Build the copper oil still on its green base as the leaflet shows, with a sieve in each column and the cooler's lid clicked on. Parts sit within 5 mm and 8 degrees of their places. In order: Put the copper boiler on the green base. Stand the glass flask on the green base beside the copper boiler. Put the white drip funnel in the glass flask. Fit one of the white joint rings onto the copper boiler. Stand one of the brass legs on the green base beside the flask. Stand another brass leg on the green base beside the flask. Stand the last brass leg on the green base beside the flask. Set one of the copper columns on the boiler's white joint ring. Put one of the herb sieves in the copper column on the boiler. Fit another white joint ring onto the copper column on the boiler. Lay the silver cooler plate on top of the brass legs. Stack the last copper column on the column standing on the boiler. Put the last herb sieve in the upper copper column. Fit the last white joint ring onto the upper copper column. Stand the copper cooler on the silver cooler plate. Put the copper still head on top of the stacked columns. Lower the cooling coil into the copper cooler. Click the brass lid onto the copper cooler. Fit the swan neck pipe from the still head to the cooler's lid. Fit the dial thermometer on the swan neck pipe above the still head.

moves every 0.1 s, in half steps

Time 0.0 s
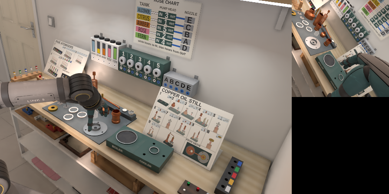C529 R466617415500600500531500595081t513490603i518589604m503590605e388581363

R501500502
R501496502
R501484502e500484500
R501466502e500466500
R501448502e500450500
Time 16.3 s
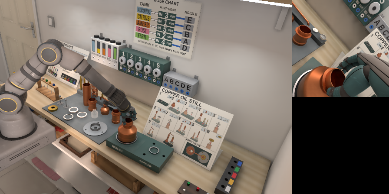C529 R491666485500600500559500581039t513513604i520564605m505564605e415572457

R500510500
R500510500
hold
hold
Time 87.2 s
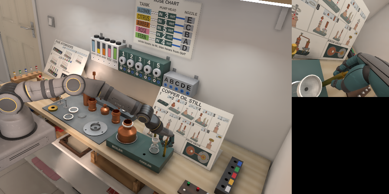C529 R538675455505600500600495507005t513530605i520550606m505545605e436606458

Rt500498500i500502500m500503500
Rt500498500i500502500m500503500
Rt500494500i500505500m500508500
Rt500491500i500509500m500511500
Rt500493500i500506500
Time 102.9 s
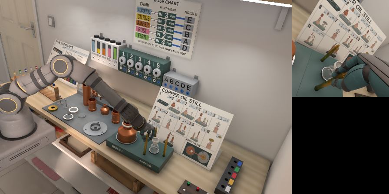C529 R515669456500600502587499549003t513531605i521544606m505548605e427585457

R500512500
R500514500
R500512500
R500512500
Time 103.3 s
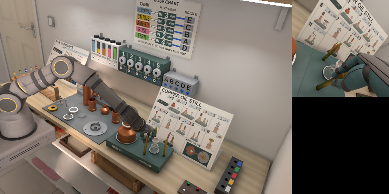C529 R514671456500600502587499549003t513531605i521544606m505548605e427586457

R500514500
R500514500
R500514500
R499510501
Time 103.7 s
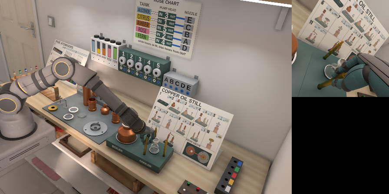C529 R514674456500600502587499549003t513531605i521544606m505548605e428587456

R500506503
hold
hold
R500500500
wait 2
Rt501506498i498497499m500497498
Rt500499500i500499500m500499500
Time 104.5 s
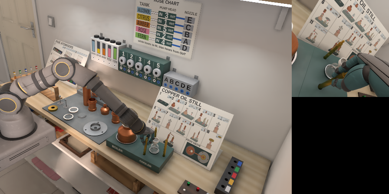C529 R514674456500600502587499549003t513531605i521545606m505548605e428587456

Ri500501500m500501500
Rt500499500i500502500m500502500
Rt500498500i500503500m500503500
Rt501498500i501507501m500503500
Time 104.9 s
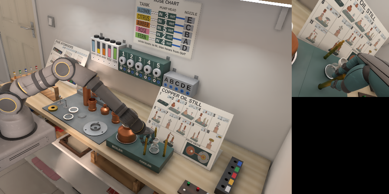C529 R514675456500600502587499549008t512528605i521545606m505551605e428587456

Rt501493499i500515498m500508500
Rt501491499i500518498m500509500
Rt500493499i499511498m500506500
Ri499505499
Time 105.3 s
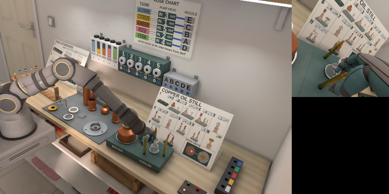C529 R514675456500600502587499549027t513520604i520560605m505559605e428587456

Rt500499500i499499500
hold
hold
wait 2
R500474500t500494500i500506500m500506500
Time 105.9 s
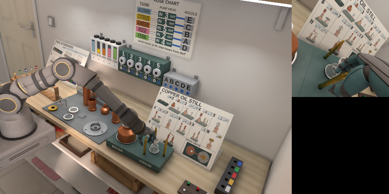C529 R514674456500600502587499549027t513520604i520559605m505559605e428587456

R500448503t500488500i500512500m500512500
R494426513500496500500t500485500i500515500m500515500
R483422528500492500500
R464436562500480500500
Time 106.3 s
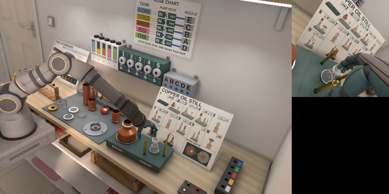C529 R514665457500600502586499550054t513506604i520573605m505573605e425583457

R444452600499468501500
R427466631499458501500
R417472648499452501500e448458537
R410476656500450500500e448464537
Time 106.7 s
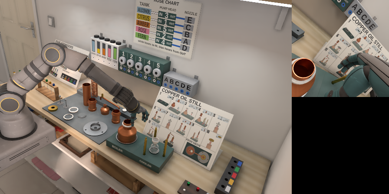C529 R504659475500600502575499566058t513504604i520574605m505575605e418575462

R409484660500448500500
R409508657500448500500
R412534654499448501500
R413556653499450501500
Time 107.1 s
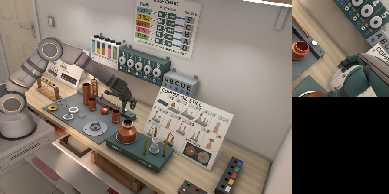C529 R488660503500600501551499586058t513504604i520574605m505575605e412572467

R413564653500450500500
R416564650500452500500
R421562638500456500500
R437564607500466500500
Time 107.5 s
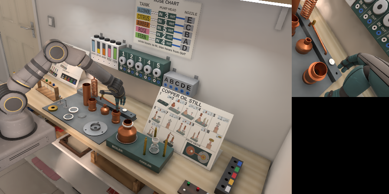C529 R475670526499600500527500596058t513504604i520574605m505575605e413576474

R458562572500476500500
R477546538
R490526518
hold
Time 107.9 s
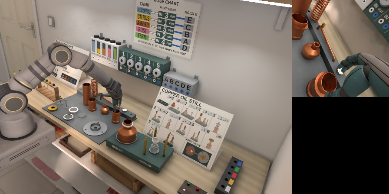C529 R471677533499600500519500598058t513504604i520574605m505575605e415581478

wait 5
R501500499
hold
hold
R499514499500498500500e502506507
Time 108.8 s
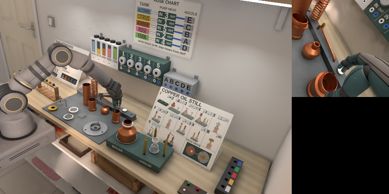C529 R471677532499600500519500598058t513504604i520574605m505575605e415581478

R497528497
R497538497
R500536497
R500526497
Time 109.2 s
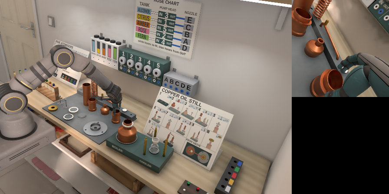C529 R471683532499600500519500598058t513504604i520574605m505575605e416584479

hold
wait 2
R500500500
hold
Rt500504500i500496500m500497500
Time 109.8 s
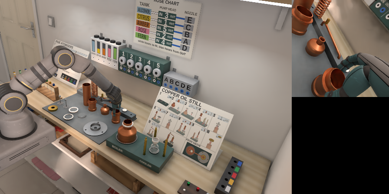C529 R470684532500600500519500598058t513504604i520574605m505575605e417585479

Rt500507500i500494500m500495500
Ri500494500m500495500
Rt500505500i500494500m500495500
Rt500505500i500495500m500495500
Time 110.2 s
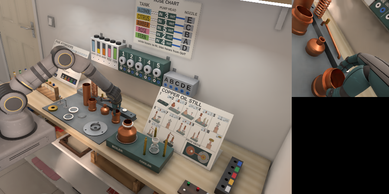C529 R470684532499600500519500598045t513511604i520567605m505569605e417585479

Ri500495500m500495500
Rt500499500i500501500m500495500
Rt500502500i500499500m500499500
Rt500509499i500496500m500497499
Rt501516498i499493499m500494498
Rt501518497i499492499m500493498
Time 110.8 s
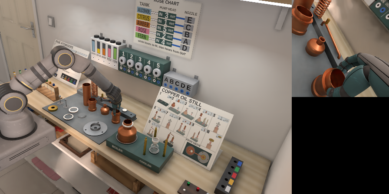C529 R470684532500600500519500598041t513512604i520566605m505566605e417585479

Rt501518497i499491499m500492498
hold
hold
R500472500
R503444497500502497500
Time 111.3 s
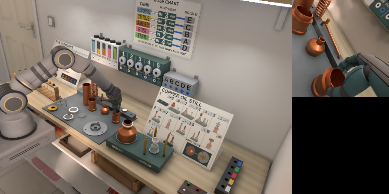C529 R470684532499600500519500598040t513513604i520565605m505566605e417584479

R510414480500508497500
R519398455500516500500
R532388422500528500500
R542382398500536500500
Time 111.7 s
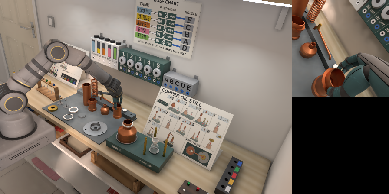C529 R472671528501600500524500597040t513513604i520565605m505566605e411576475

R547374384500542500500
R549370381500544500500
R552382372500548503500
R556400365500550503500
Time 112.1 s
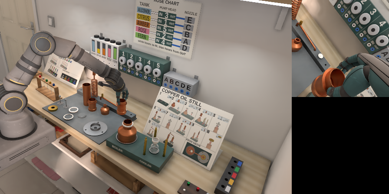C529 R481650508501600500547499588040t513513604i520565605m505566605e404566467

R556432365500550500500
R551460377500544500500
R538498408500534500500
R526526438500524500500
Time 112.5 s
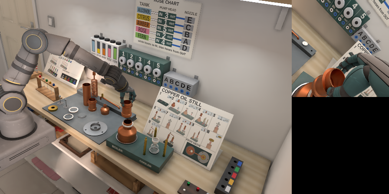C529 R488641490500600501566499575040t513513604i520565605m505566605e401564462

R514532467
hold
R502508494
hold
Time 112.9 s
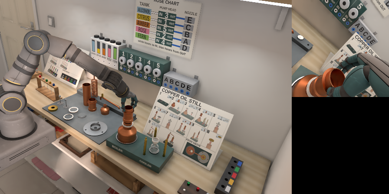C529 R490646484500600501572499570040t513513604i520565605m505566605e403564461

hold
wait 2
R501500501499500501500
R503502503500500503500
R504504504500500506500
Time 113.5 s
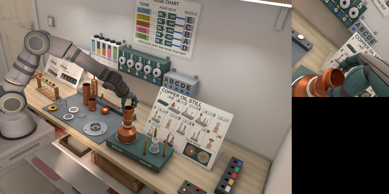C529 R490646484500600500572500570040t513513604i520565605m505566605e404565462

R503506503e509510511
R503506503502500504500
R501508501
R500510503
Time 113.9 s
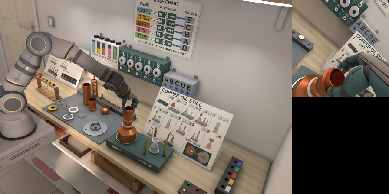C529 R491647485497600501572501570040t513513604i520565605m505566605e405566463

R500510500
R500510500
R500510500
R500510500
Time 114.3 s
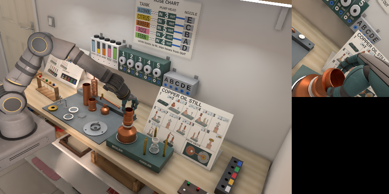C529 R491649485497600501572501570040t513513604i520565605m505566605e406567463

R500510500
R500510500
R501508501
R501506501
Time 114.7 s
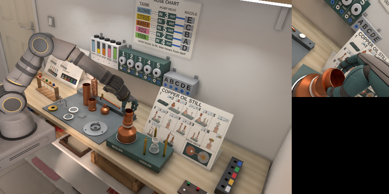C529 R491651485497600501572501570040t513513604i520565605m505566605e406567463

hold
hold
R500502500t501513498i499493499m500494499
Rt500504500i500498500m500498500
Rt500499500i500501500m500501500
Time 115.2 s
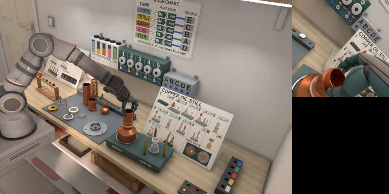C529 R491651485497600501572501570041t513513604i520566605m505566605e406567463

Rt500499500i500502500m500501500
Rt500499500i500502500m500502500
Rt500498500i500502500m500503500
Rt500494500i500505500m500506500
Rt500494500i500506500m500508500
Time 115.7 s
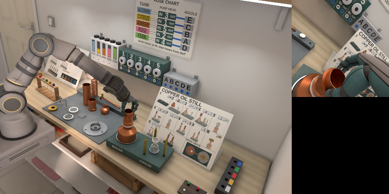C529 R491651485497600501572501570050t513508605i520570605m505571605e406567463

Rm500506500
Rt500498500m500502500
hold
Rm500499500
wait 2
R500474500t500505500i500495500m500495500
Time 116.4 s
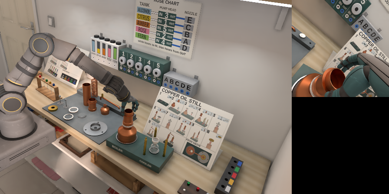C529 R491651485497600501572501570057t513505605i520574605m505574605e407567463

R497452503500498500500t500511500i500489500m500489500
R482446514500492500500t500511500i500488500m500488500
R462462528500484500500t500503500i500497500m500496500
R432496549500472500500t500504499i500498499m500498499
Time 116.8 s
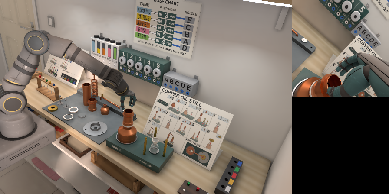C529 R487644487498600501568501573038t513514605i520564605m505564605e403565462

R406526569500460500500t500501500i500497500m500498500
R383548586500450500500t500504500m500496500
R371556594500444500500t500501500i500499500m500499500
R363552600500440500500t500509499i499497499m500496499
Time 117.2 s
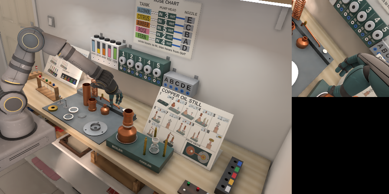C529 R470651500498600501546501589032t513517604i520561605m505561605e398562461

R358546604501440499500t500501500i500499500m500499500
R356540605501438499500t500506499i500496500m500497500
R355538604500438500500t500498501i500501501m500501501
R358540604500438500500i500501500
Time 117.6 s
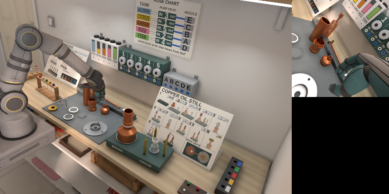C529 R447658517499600500515500599027t513520604i520559605m505559605e394561463

R358544604500438500500
R358550604501438501500t500499500
R359554602501440501500e503520556
R359554602501440501500e504526565
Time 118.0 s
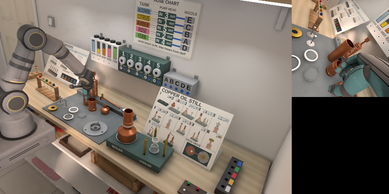C529 R425666533499600500481500598030t513519605i520560605m505560606e394563469

R359554602501440499500e501532571
R359548602501440499500
R358540604501438499500
R362532599503440500500
